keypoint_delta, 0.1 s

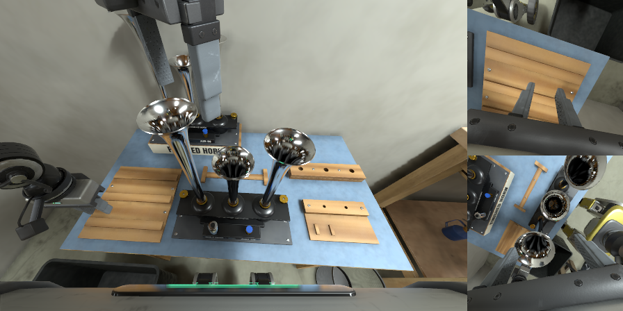R -61 99 183, 0 100 0, 67 0 -74, 96. L -364 419 148, 0 100 0, -100 0 -2, 36. Base. Head 0 52. Camera 518, 0 78 62, 100 0 0

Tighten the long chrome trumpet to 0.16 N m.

R559507490 L501500500 B500500500
